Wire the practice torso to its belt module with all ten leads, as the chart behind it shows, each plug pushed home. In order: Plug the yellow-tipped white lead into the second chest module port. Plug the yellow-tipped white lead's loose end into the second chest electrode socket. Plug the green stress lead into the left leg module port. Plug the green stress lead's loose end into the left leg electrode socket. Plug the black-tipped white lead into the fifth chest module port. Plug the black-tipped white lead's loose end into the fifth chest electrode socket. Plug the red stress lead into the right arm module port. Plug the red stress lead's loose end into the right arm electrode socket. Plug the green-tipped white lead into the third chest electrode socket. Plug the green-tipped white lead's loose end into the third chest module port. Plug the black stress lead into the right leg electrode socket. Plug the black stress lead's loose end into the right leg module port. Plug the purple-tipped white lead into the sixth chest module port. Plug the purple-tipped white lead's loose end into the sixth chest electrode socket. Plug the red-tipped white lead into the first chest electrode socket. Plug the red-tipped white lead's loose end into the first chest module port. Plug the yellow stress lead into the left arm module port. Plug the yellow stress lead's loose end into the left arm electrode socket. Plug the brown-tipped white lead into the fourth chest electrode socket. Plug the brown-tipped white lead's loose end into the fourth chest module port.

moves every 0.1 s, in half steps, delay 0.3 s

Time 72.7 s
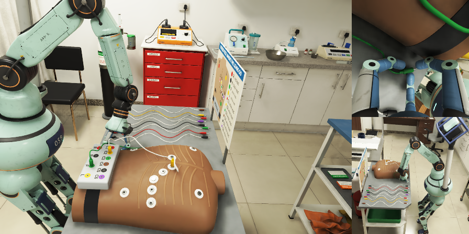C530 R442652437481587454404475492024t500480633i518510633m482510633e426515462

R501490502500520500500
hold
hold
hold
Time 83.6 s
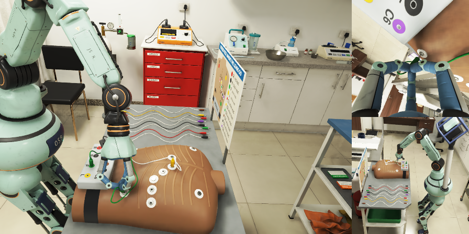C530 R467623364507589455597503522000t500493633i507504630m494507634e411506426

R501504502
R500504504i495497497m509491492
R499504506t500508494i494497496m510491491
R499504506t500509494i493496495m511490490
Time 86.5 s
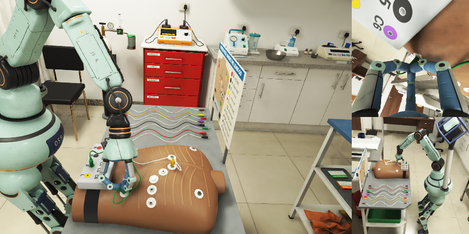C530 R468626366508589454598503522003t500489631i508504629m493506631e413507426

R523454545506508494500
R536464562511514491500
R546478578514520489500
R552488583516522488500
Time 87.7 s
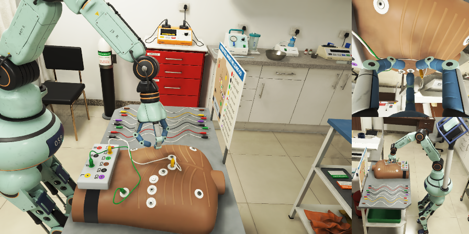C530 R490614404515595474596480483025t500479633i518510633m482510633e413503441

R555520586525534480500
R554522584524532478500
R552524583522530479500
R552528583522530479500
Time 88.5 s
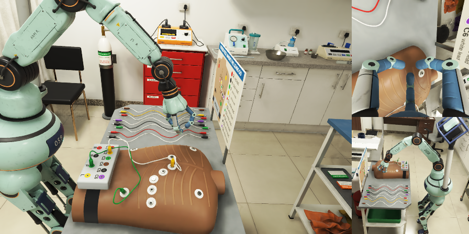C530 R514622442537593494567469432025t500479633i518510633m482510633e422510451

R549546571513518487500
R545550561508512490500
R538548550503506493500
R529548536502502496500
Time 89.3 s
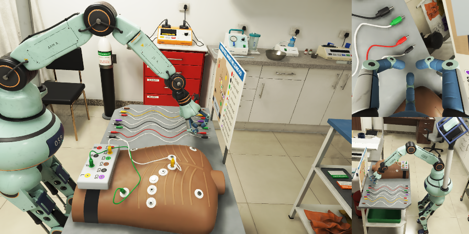C530 R534640471550587499543475413025t500479633i518510633m482510633e437530463

hold
hold
hold
hold
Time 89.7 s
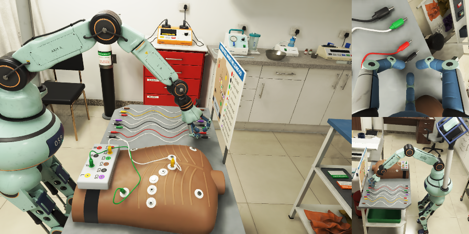C530 R536646473550587500543475413025t500479633i518510633m482510633e440535464

R506504501
R512510504
R515514505500502500500
R512516504
R509516504500502500500
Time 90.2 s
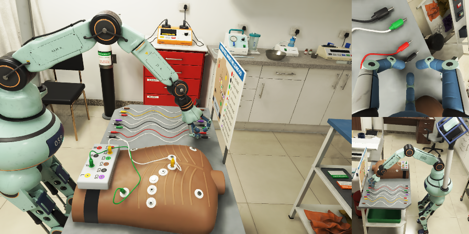C530 R537646473550586500543475413025t500479633i518510633m482510633e440536465

R508518502
R506516501
R502512499
R500506500
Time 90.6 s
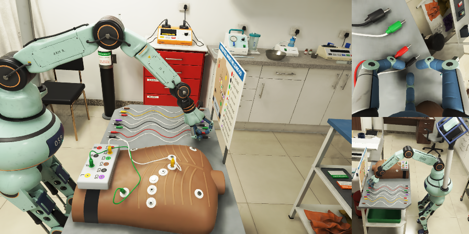C530 R540650474550587499542475413025t500479633i518510633m482510633e442540465

hold
hold
Rt500505500i496497500m505497500
R502506499
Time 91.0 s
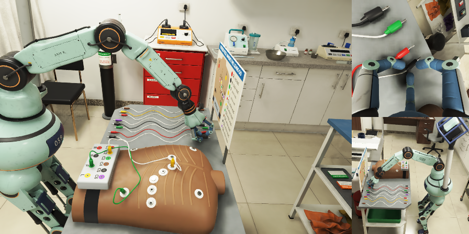C530 R540652474550587499542475413025t500480632i518510633m482510633e443542465

R502508499t500505501i495497500m505497500
R501508497t500504501i495498500m505497500
R501508497t500503501i495498500m505497500
R501510497t500504500i495498500m505497500
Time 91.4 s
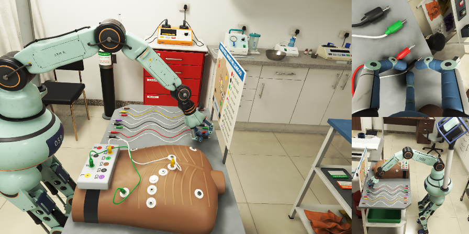C530 R540652474550587499542475413018t500484632i516509633m485508633e443543465

Rt500505500i495498500m501500500
Rt500500499m501500499
Rt500499499i494497499
hold
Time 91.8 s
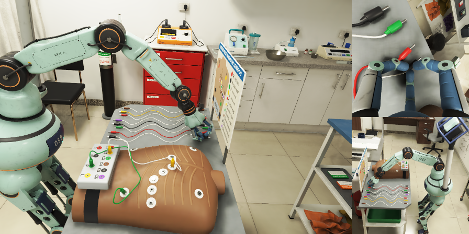C530 R540652474550586499542475413010t500488633i513507633m489506634e443543465

Ri494497499
Rt500501499i496499498m503499498
R500510500t500504498i494498496m506497496
R500500500
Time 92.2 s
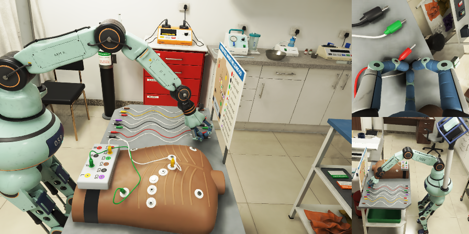C530 R541652474551586499542475413010t500487632i513506633m489506633e443543465

R501488502499498498500t500504498i493497496m506496496
R501480502m506496496
R498476501500500500500t500504498i496498498m506496496
R500476500i498499499
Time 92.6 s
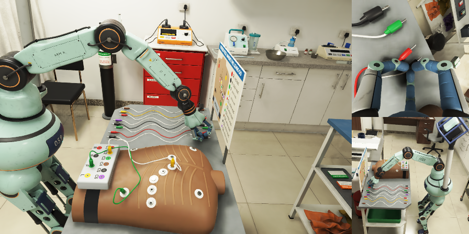C530 R540652474550587499542475413006t500489632i509505631m491506632e443543465

R500476500t500503499i499500500m504497497
R500482500
R500486500i499499500
Ri498499500m504496497
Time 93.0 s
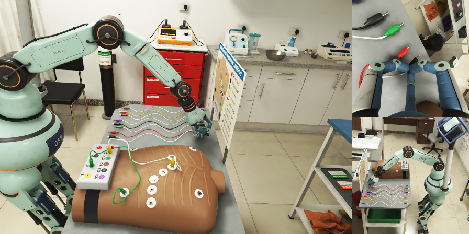C530 R541647474551586499542474413002t500490632i506503629m493506632e441539465

Rt500503498i498499499
Rt500504497i497498498m506495495
Rt500505497i496498498m507495495
hold
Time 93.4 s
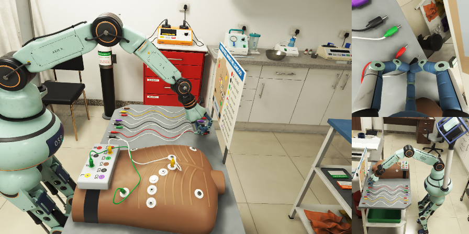C530 R541644474551586499542474413002t500490632i506503630m493506632e440537465

hold
R496480498i496498497m507494494
R493460493
R485446483500500504500
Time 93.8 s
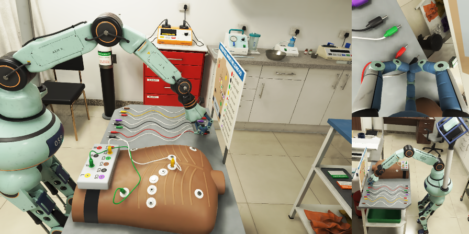C530 R541644474551586499542474413001t500490632i506503630m493506632e440537465

R474440474499500510500
R464432461498500515500t500506496i495498497m508494494
R453434451499500522500t500507496i494497496m509493493
R446438444500500526500t500508495i493497495m510493492
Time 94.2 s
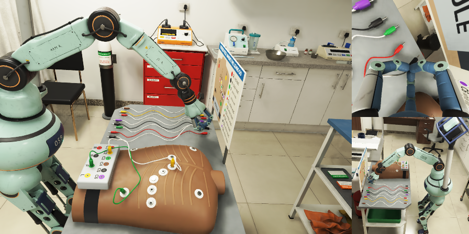C530 R539637472550587499542475413001t500490632i506503630m493506632e438532464

R441444438499500529500i492496495m511492491
R438450435497500530500
R437454433498500532500t500508495
R436458431498502534500
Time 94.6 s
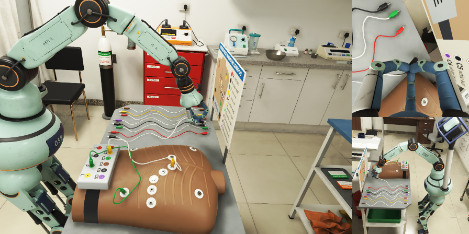C530 R529623462537593498546480413001t500490632i506503630m493506633e431520459

R436460431499502536500
R435466430498500539500
R435468430498500539500
R434470428497500537500
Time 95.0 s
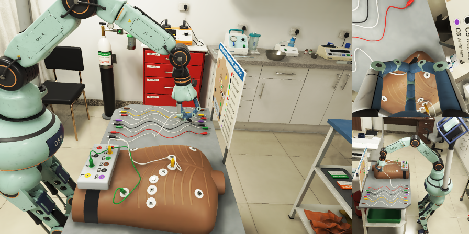C530 R514613448516599497549490413001t500490633i505503631m493506633e426514453

R433472426498500539500
R433476426498500539500
R433478426497500537500
R431480427497500537500
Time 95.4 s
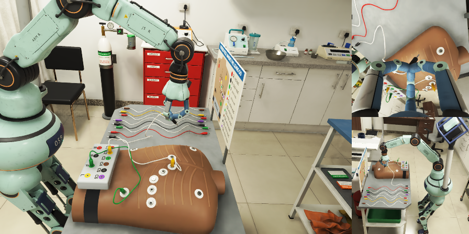C530 R499605433489599496550502414000t500491633i505503631m493506633e425514446

R431482427496500535500
R432484424496500535500
R430484425497500533500
R430488425497500530500
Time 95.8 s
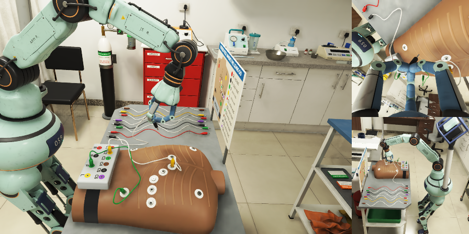C530 R484600417463593495548515414000t500491633i505503631m493506633e426516439

R429492427498500527500
R429500427499500524500
R435510430498500520500
R448532443498500513500
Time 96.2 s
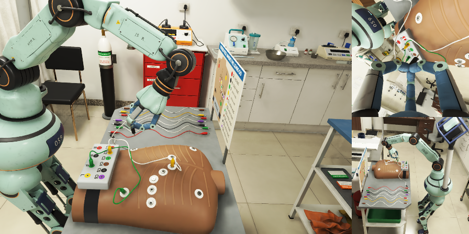C530 R468596401443582494544524413000t500491633i505503631m493506633e426518433

R464548461497500507500
R478554480
R491550494
R499542498i493497495m510493492
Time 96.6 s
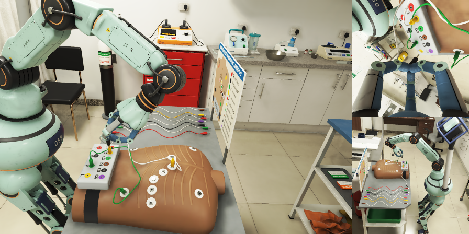C530 R454599386433574494540529413000t500491633i505503631m493506633e424519425

R502530499t500506496i495497496m509494493
R500518500
hold
hold
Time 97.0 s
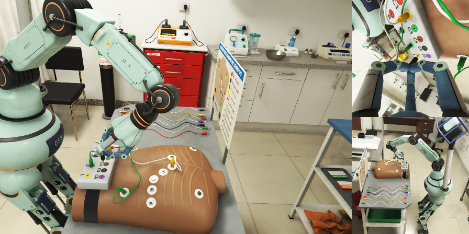C530 R451609383431572493540529413000t500491633i505503631m493506633e426523423

hold
hold
R500502500
R503506501
R504508502498500501500
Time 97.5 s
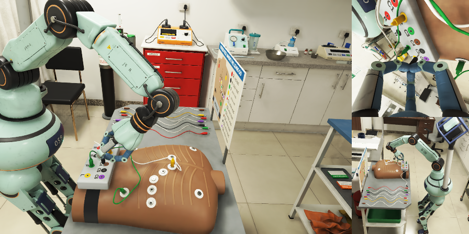C530 R451612383432573493540529413000t500491633i506503631m493506633e427524423

R504508502
R503508501498500501500
R503508501498500501500
R501508502498500501500
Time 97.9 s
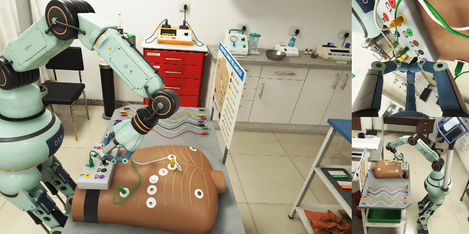C530 R451613384431572492540528413000t500491633i506503631m493506633e427525423

R499506498
R496504498
R495504496
R495502496
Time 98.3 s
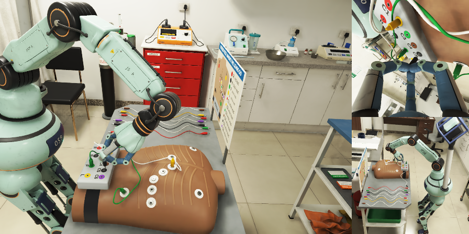C530 R452615384431572491539528412000t500491633i506503631m493506633e428526423

R496502498
R496502498
R496502498
R499502498
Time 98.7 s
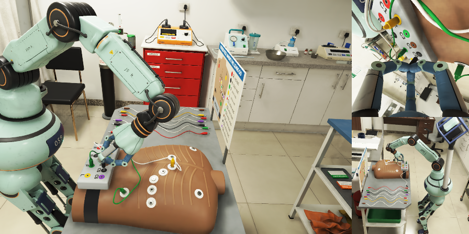C530 R451615383431572491539527412000t500491633i506503631m493506633e428526422

R500504500
hold
R501504502
R504506502
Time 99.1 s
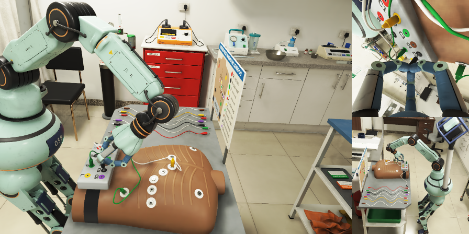C530 R450616382431572491539527412000t500491633i506503631m493506633e428526422

R504506502t500507496i494497496
Rt500508495i493497495m510493492
Ri492496494m511492491
R500504500t500509494m512492490
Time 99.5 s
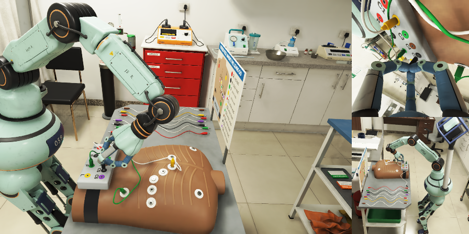C530 R451616383431572491539527412000t500491633i506503631m493506633e428526422

hold
hold
R500506500
R498510501
R497512499
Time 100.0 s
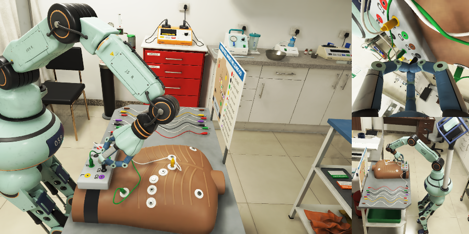C530 R451617383431572491539527412000t500491633i506503631m493506633e429527422

R499514498
R499516498
R499518498
hold
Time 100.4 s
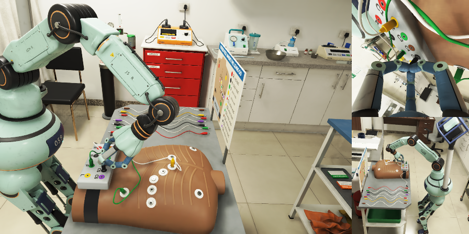C530 R451618383431572491539527412000t500491633i505503631m493506633e429527422

hold
hold
R500506500t500507495i494497495m510493492
R502502499t500500498i501501499m502498496
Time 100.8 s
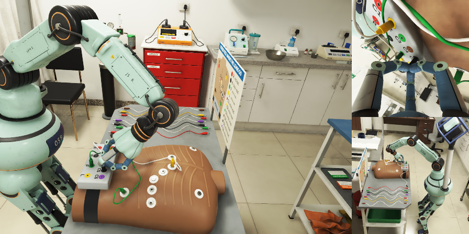C530 R451619383431572491539527412000t500491633i505503630m492505633e429528422

Rt500492500i509506502m493503499
R503498501499498498500t500489500i512508502m490505499
R505480504t500490501m489506501
R506462510503496498500t500495500m494503501
R506452529511486495500t500499500
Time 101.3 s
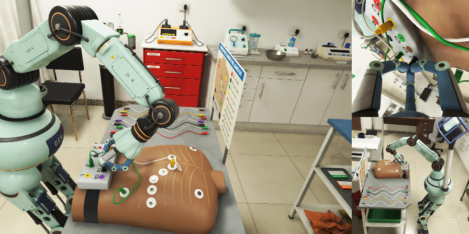C530 R451619383431572491540527412008t500486632i509505631m490506631e429528422

R504452549520474490500
R497466568527466486500
R490482579533460484500
R487494578536458482500
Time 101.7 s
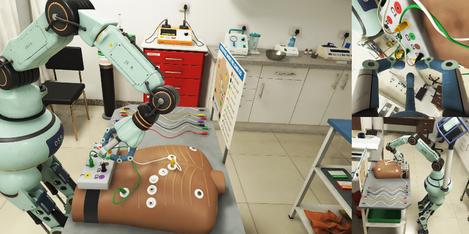C530 R452611387434574490547531417025t500479633i517510632m482510632e427522425

R486502572536458482500
R486508565534458483500
R487512562534458483500
R487514560536458482500
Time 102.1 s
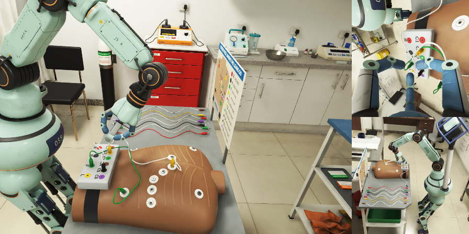C530 R451608404447585490574540445025t500480633i518511632m482510633e417509435

R486514558536458482500
R487516555533458482500
R488520557535456481500
R487522555536458482500
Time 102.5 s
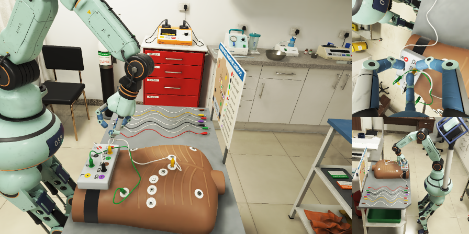C530 R448611418461592498591538484025t500480633i518511632m482510633e409500440

R486524553536458482500
R487528555536458482500
R487530555534458483500
R487534555536456482500
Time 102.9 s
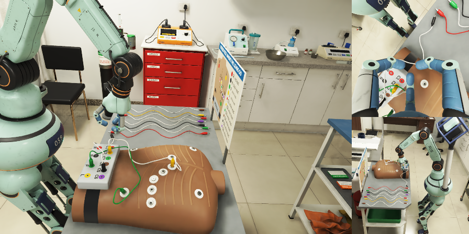C530 R446616431472595511594525523025t500480633i518511632m482510633e404497443

R488540557536456482500
R486550558535456481500
R486558561533458482500
R487562555528466485500
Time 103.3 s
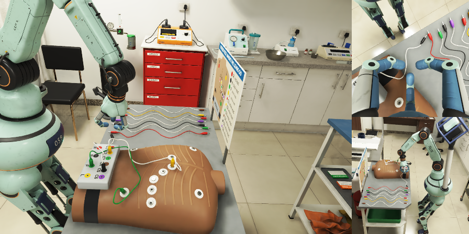C530 R443623443478593528583503556025t500480633i518511632m482510633e404497443

R488562545521474489500
R491558534513486494500
R492550526505496497500
R493538516
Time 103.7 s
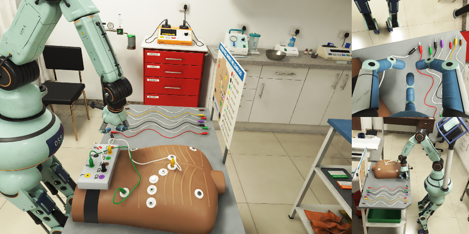C530 R440636456478588542562479575025t500480633i518511632m482510633e413503442

R496528509
R498516504500500500500
hold
R500500500
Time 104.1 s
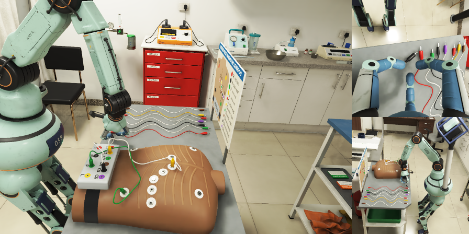C530 R439646461478587544558475577025t500480633i518511632m482510633e421510442

hold
hold
R499508506500498500500
R495516510
R495520510501498502500
